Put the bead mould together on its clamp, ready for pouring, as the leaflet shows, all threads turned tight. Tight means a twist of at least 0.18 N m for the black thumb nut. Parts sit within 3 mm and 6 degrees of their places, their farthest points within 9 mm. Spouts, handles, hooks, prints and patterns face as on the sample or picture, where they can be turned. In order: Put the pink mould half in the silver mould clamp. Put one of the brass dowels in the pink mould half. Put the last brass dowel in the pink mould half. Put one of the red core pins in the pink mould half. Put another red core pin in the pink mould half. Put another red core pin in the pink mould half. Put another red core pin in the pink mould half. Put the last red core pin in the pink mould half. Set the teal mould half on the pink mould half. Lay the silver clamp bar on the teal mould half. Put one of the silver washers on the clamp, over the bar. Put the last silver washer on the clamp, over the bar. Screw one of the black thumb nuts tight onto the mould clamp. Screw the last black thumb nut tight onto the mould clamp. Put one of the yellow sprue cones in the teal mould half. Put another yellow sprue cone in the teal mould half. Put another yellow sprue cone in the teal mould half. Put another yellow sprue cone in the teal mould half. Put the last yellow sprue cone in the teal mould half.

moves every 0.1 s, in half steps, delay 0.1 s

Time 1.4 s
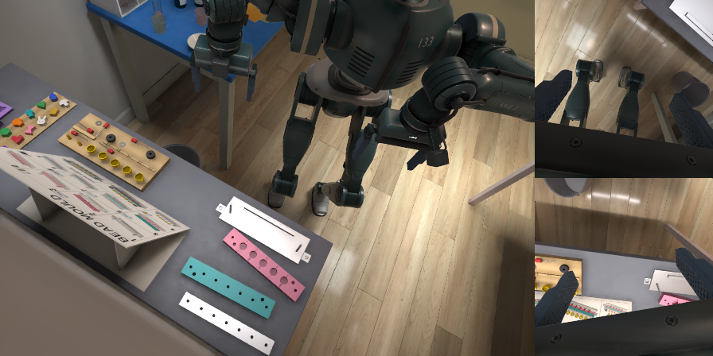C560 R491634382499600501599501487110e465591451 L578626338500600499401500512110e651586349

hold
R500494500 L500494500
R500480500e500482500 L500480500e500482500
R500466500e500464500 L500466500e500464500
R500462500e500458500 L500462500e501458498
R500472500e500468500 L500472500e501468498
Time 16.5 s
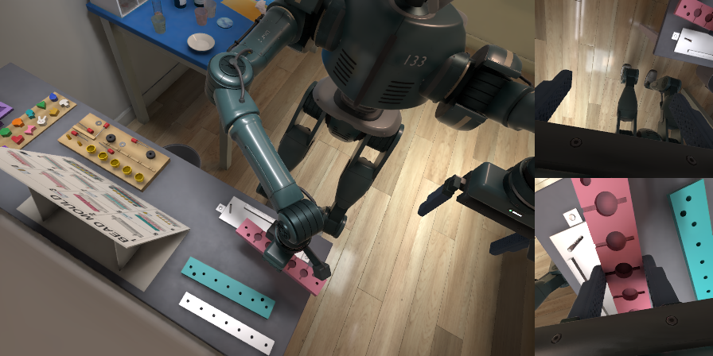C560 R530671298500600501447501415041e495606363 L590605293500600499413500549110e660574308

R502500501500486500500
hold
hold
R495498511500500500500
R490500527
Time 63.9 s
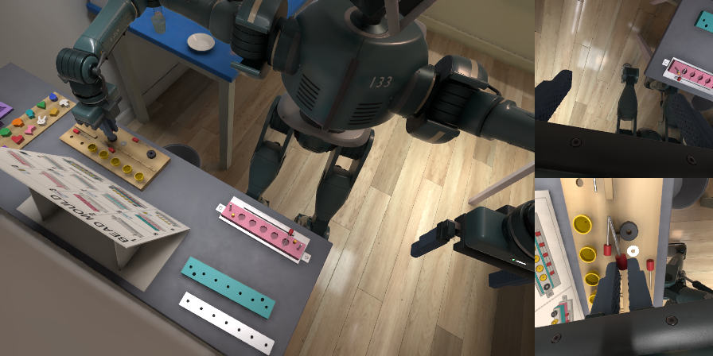C560 R423673372499600501526500597010e439612445 L584605278500600499406500534110e650575305

R596502436501464498500
R594500435501464498500
R593500436498464499500
R595500437498464499500
R597500441501464498500
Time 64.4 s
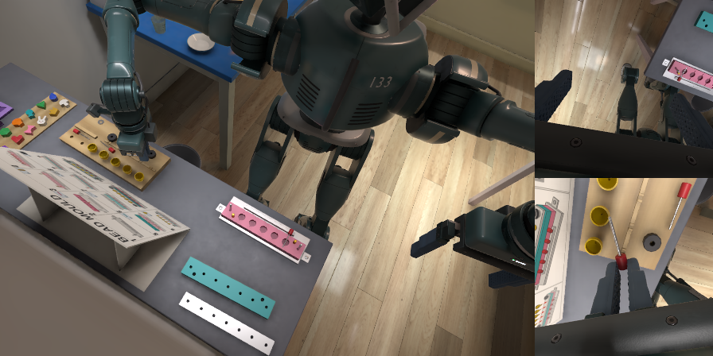C560 R448673356499600500493499600010e431608428 L584605278500600499406500534110e650575305

R599500442501464498500
R599500445498464499500e483482394 Le502500501
R602500449498464499500
R603500454500464500500
R605502458501464498500
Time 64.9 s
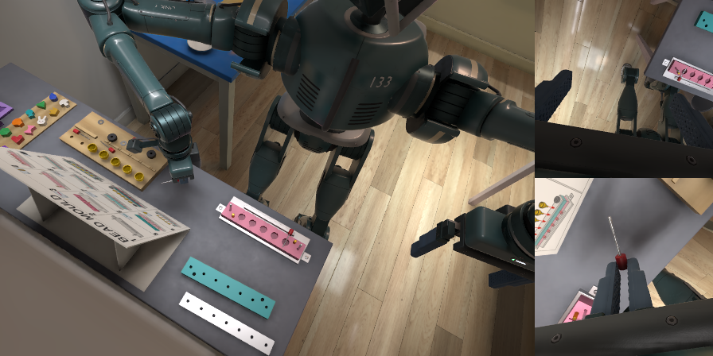C560 R475673343499600501461499592010e427605399 L584605278500600499406500534110e650574305

R606500461499464497500
R609498463498464499500e532488376
R610500466498464499500e544488376
R610500466498464499500e556490379
R609500468501464498500
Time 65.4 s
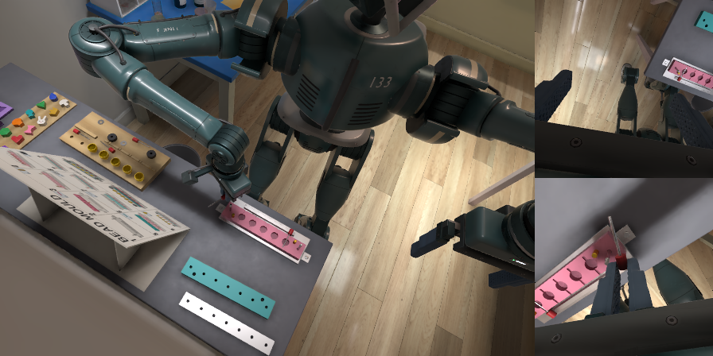C560 R503673334499600500434499575010e437602367 L584604278500600499406500534110e650574305

R609498468501464498500
R609500468501466498500
R605504470498466499500
R587526475498472499500
R564548482498478499500
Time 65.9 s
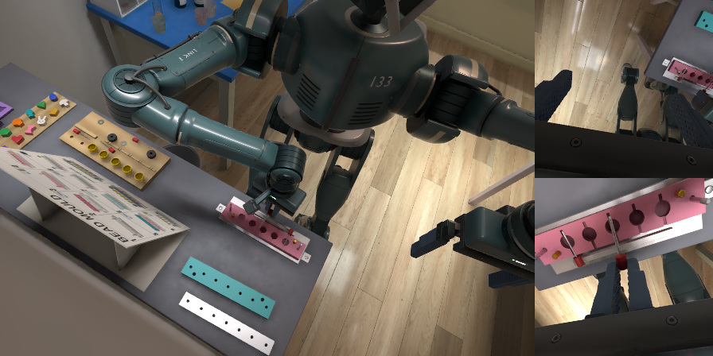C560 R529675326499600501414499552010e458605342 L584605278500600499406500534110e650574305

R534554488
R510544495
R500524500
hold
R500500500
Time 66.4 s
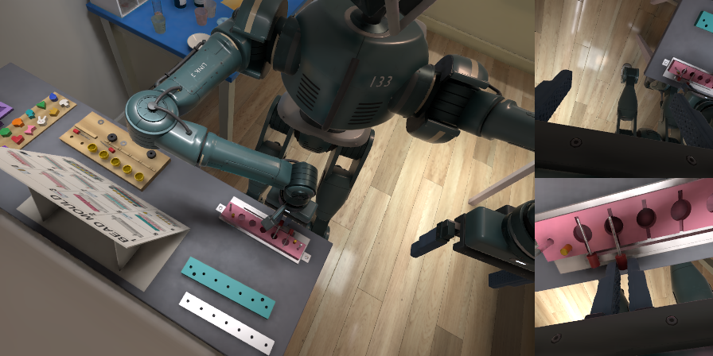C560 R534684325500600500412500547010e463610339 L584605278500600499406500534110e650574305

hold
R498500499
R498506499
R499512497500502500500
R499514497
R500510500
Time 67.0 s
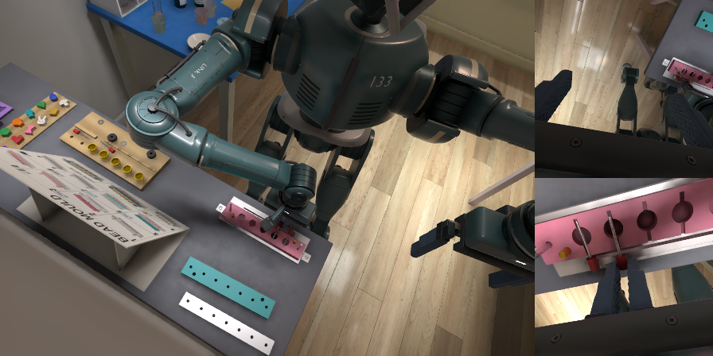C560 R533686324500600500412500548010e463611339 L584605278500600499406500534110e650574305

R500506500
hold
hold
hold
R500500500498500499509
hold
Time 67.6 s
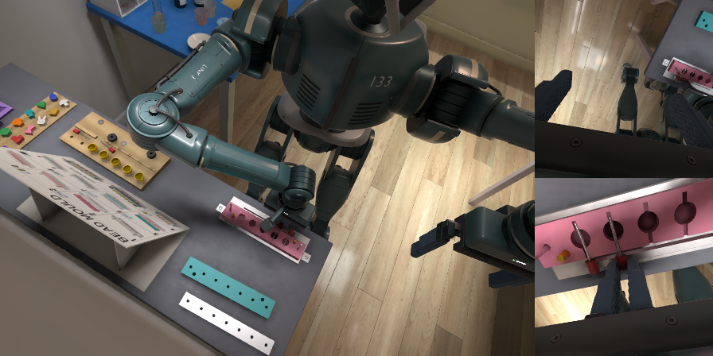C560 R534686324500600500412500548014e463612339 L584605278500600499406500534110e650574305

hold
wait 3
R500504500
R500506500500500500490
hold
hold
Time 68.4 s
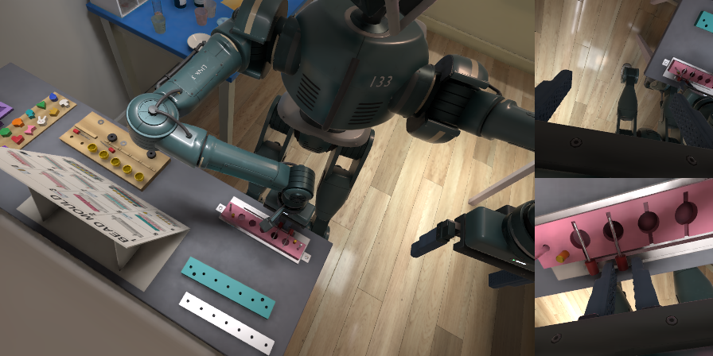C560 R534687324500600499412501548011e462612339 L584605278500600499406500534110e650574305

hold
hold
R498500499
R498500496
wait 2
R498500499
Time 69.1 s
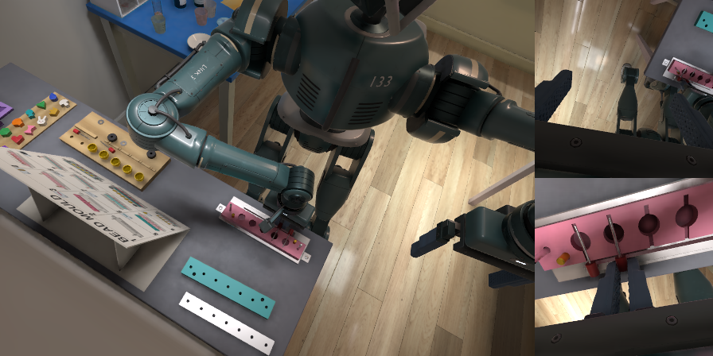C560 R533687324500600499412500548010e462612340 L584605278500600499406500534110e650574305

hold
R500500500500500500509
hold
hold
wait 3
R500484500e501482498
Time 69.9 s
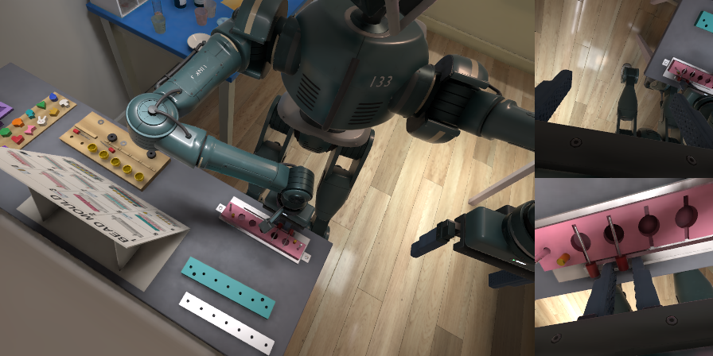C560 R533687324500600499412500548019e462612340 L584605278500600499406500534110e650574305

R497462501
R488438504500496500500
R472428510500488500503
R442446520500474500500
R412474529500464500500
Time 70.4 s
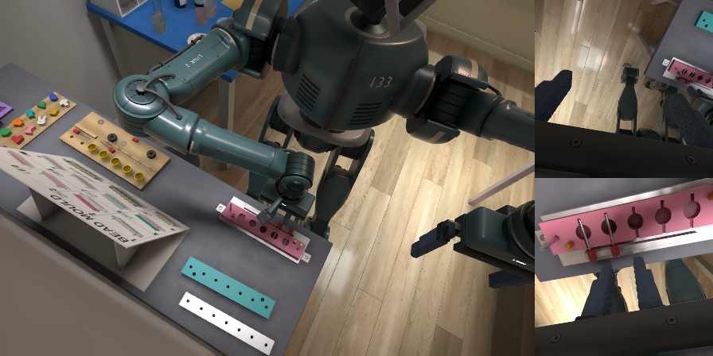C560 R527673326500600499408500540022e455603345 L584605278500600500406500534110e650574305

R396494536500458500500
R394500536500456500500
R395502535502456501500e430494602
R395502535502456501500e436494611
R395500537500454500500e448498618
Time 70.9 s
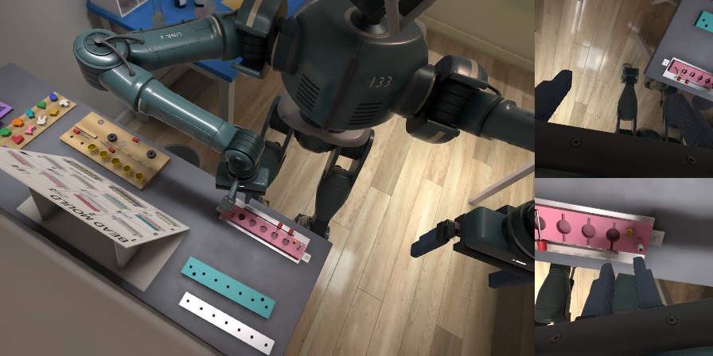C560 R500673335501600500400501503022e435602371 L584605278500600500406500534110e650574305

R396500543500454500500e454502627
R397500546499454502500
R399500549501454503500
R402502553502456501500
R406500558502456501500
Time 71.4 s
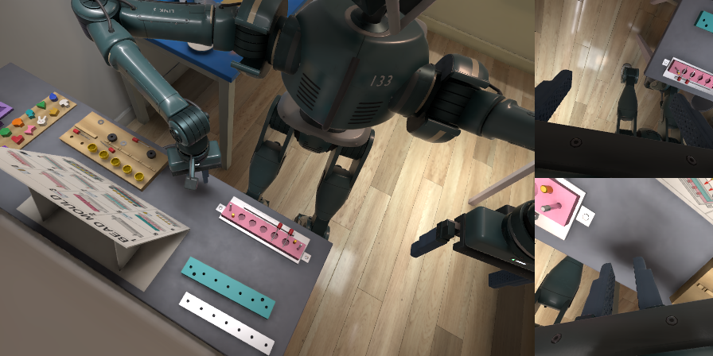C560 R474673347501600500407501463022e427604405 L584605278500600500406500534110e650574305

R407500564500454500500
R409500568501454503500
R411500569501454503500e535526615
R413500568501456503500e540526604
R412500570500456500500e546526591
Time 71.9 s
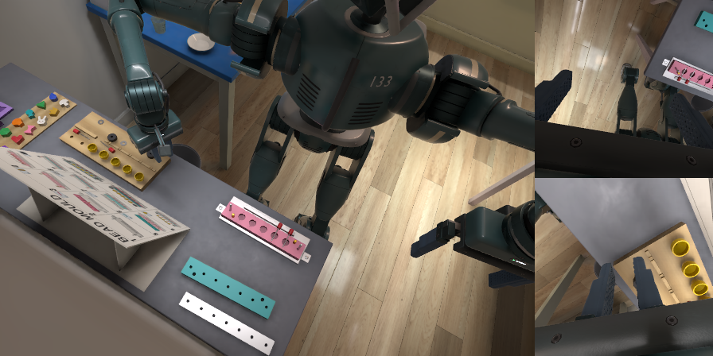C560 R450673363500600501429501430022e434611436 L584605278500600500406500534110e650575305

R413500568502456501500e545522579
R420508565502458501500
R431516556501462503500
R455526537502474501500
R478530516500488500500
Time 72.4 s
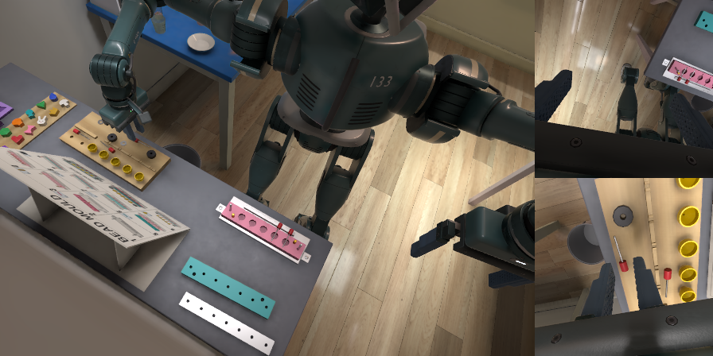C560 R432676378500600501456501410022e444614452 L584605278500600499406500534110e650574305

R493520503
R500508500
hold
hold
R496504502503500507500
R494512506505500510500
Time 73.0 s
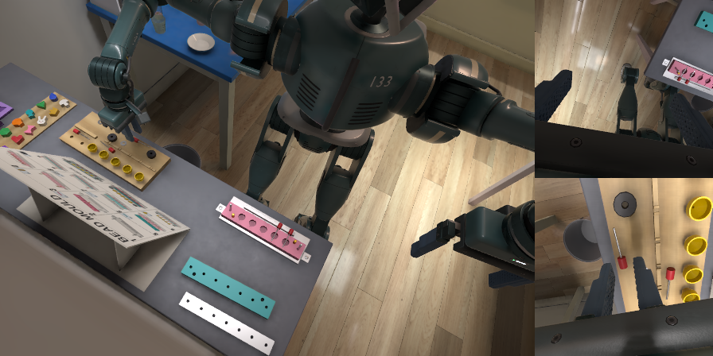C560 R431678379500600501457501410022e444613452 L584605278500600499406500534110e650574305

R492526509508500517500
R490534512509502520500
R492536509506502513500
R495532504e495502492
R499520502502500501500e498508496
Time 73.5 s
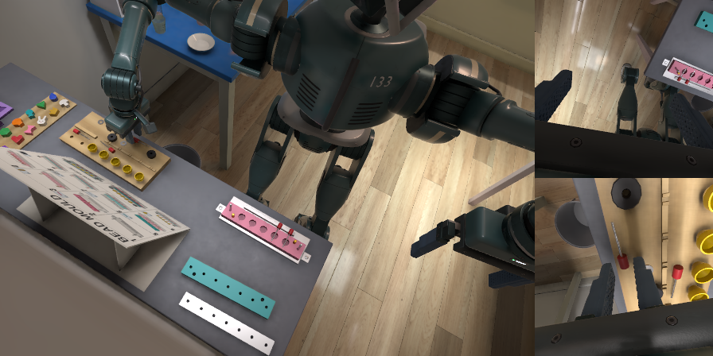C560 R429686381487599507456501410022e442612449 L584605278500600499406500534110e650574305

R500506500e498502499
Re498496499
R500500500500500500486
R500500500
hold
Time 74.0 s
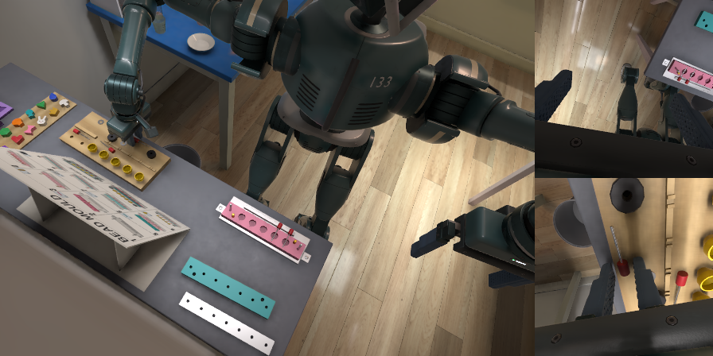C560 R429687381487599507456501410014e442612449 L584605278500600500406500534110e650574305

hold
hold
hold
R500482500
R503462499
R509438494498504499500
